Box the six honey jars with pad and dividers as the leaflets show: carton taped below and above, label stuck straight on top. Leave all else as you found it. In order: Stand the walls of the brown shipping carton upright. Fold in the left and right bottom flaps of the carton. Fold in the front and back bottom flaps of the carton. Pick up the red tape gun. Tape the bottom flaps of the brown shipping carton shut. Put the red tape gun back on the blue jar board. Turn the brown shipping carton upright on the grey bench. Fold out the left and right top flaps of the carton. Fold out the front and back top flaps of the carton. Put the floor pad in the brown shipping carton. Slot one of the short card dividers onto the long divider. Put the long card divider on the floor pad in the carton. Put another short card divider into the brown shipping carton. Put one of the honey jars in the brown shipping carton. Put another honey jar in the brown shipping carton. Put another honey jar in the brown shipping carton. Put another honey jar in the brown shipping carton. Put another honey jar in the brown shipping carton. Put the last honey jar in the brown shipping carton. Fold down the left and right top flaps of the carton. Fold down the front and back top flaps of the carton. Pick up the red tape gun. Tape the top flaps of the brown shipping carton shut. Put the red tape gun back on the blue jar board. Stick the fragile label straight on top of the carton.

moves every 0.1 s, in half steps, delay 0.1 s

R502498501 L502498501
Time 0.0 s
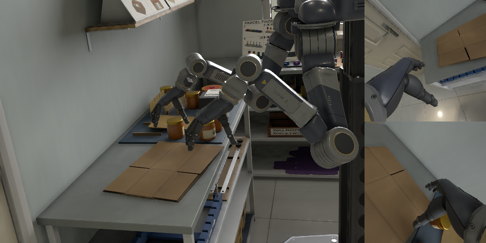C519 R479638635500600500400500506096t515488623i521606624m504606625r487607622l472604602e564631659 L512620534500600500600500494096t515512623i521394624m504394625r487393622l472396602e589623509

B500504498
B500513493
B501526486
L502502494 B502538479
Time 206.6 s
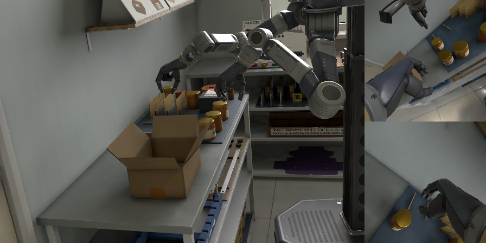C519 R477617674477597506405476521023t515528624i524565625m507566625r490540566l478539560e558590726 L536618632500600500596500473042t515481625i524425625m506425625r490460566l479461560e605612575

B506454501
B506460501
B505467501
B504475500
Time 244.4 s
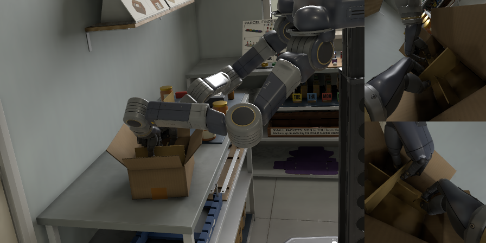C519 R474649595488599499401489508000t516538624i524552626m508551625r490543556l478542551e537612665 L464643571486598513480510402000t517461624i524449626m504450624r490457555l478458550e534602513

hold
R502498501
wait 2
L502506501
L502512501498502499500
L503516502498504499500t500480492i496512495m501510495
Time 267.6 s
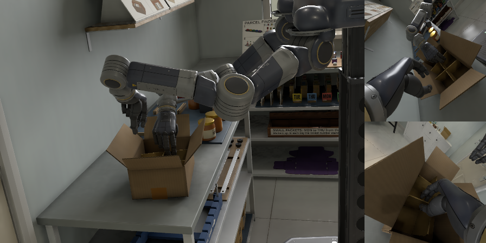C519 R480649588500600490486490401012t516533625i524561626m506559626r490541563l478540556e537611670 L460609552488598512476509403028t515475624i524432625m506432626r490460567l479461560e528582509

Rm500504500r500500502l501499503
Rl501499502
R502494501t500498500i500503500m500503500r500499501
R503480502r500499501
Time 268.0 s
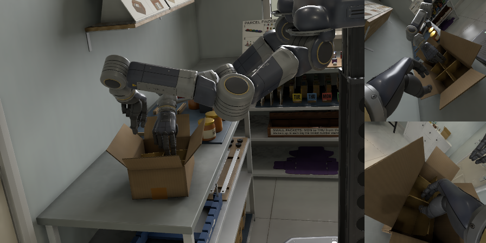C519 R480649588500600490486490401021t515529625i523565626m506564626r490541565l479539559e537611670 L460609552488598512476509403028t515475624i524432625m506432626r490460567l479461560e528582509

R503464502t500497500i500503500m500504500e488482507
R501454503t500497500
R501442503
R502420501
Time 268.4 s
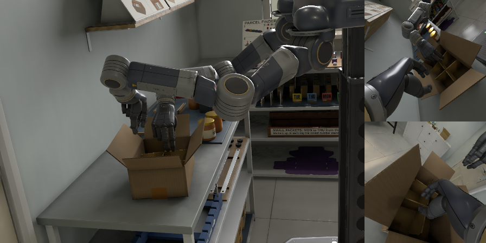C519 R480641588499600490486490402028t515526625i523568626m506569626r490540566l479539560e536608672 L460609552488598512476509403028t515475624i524432625m506432626r490460567l479461560e528582509

R502404501
R504398501e473450501
R504410501
R503450502
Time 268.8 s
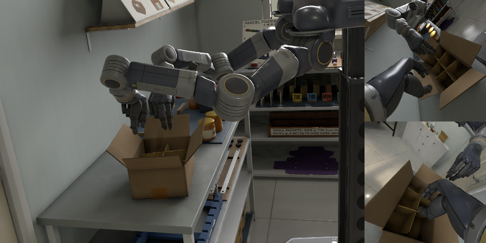C519 R480620588499600490486490402029t515525625i523568626m506569626r490540566l479539560e531600672 L460610552488598512476509403028t515475624i524432625m506432626r490460567l479461560e528582509

R502486501
hold
hold
Ri500501500
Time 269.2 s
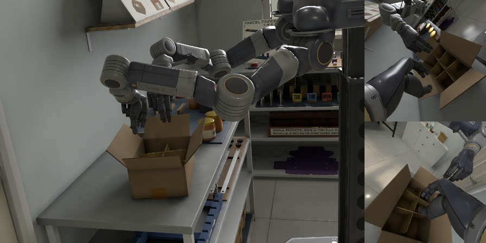C519 R480616588500600490486490401029t515525625i523568626m506569626r490540566l479539560e529597672 L459609552488598512476509403028t515475624i524432625m506432626r490460567l479461560e528582509

Rt500494501i500508501m500495497
Rt499482502i497521502m499482483
Rt500471500i496528500m499477466
Rt500471497i495527496m500482460
R503498502t500480497i494516496m501495472
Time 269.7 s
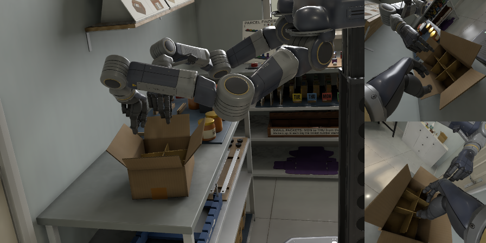C519 R480616588500600490486490401047t515507626i521589628m505550606r490540566l479539560e529597672 L460609552488598512476509403028t515475624i524432625m506432626r490460567l479461560e528582509

Rm501498487
Rm501499494
Rm500500496
L505496496500492500500
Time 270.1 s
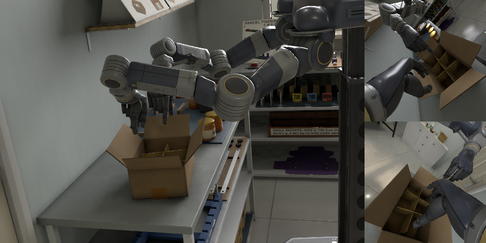C519 R480616588500600490486490402072t515488623i515606624m506543577r490540566l479539560e529597672 L460609552488598512476509403028t515475624i524432625m506432626r490460567l479461560e528582509

L513488485501472496500
L522480471500452493500e547514452
L527478468501444496500e557514445
L526478469501444496500
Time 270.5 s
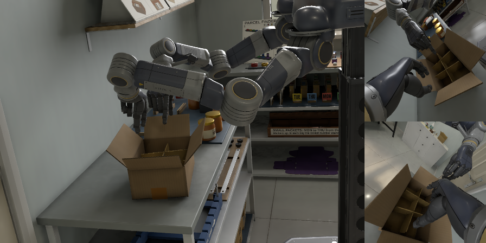C519 R480616588500600490486490402072t515488623i515605624m506544575r490540566l479539560e529597672 L462607548488599510497509401028t515475624i524432625m506432626r490460567l479461560e534584503

L523478470500444493500
L523478470500444493500
L523480470502442494500
L524478468502442494500e548496469
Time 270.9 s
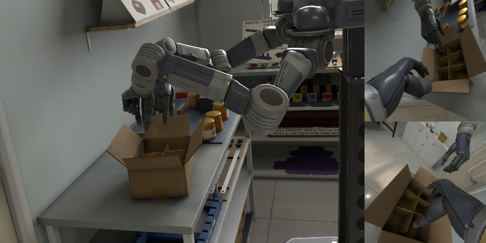C519 R480616588500600490486490402072t515488623i515605624m506544575r490540566l479539560e529597672 L467603540490599505539509408028t515475624i524432625m506432626r490460567l479461560e546587493

L524478468502444494500e542490473
L524478468500444493500e537486477
L521480469500444493500e534482479
L521480469500444493500
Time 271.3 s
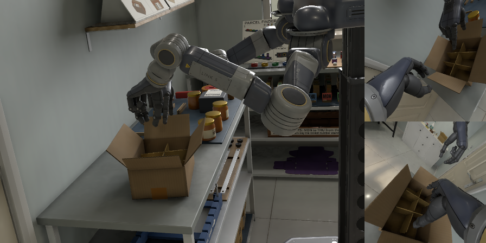C519 R480616588500600490486490401072t515488623i515605624m506544575r490540566l479539560e529597672 L472599533493600502575507434028t515475624i524432625m506432626r490460567l479461560e556585487

L523478470500444493500
L524478468500444493500
L524478468502442494500
R500502500500506500500t501507502i500496502 L519480472501450496500e514470490
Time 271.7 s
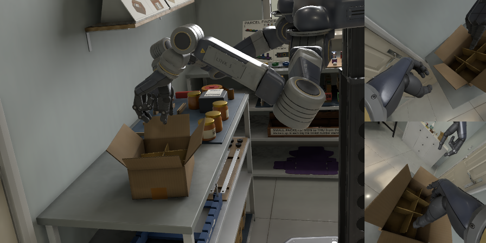C519 R480616588500600490486490402072t515488623i515605624m506544575r490540566l479539560e529597672 L476594525498600500596502472028t515475624i524432625m506432626r490460567l479461560e562580484

R491508496501528498500 L512488486499472497500
R481514492501548498500t500509501i500491501
R478516490502556497500i500490500
R478516490502558497500t500509500i500490500
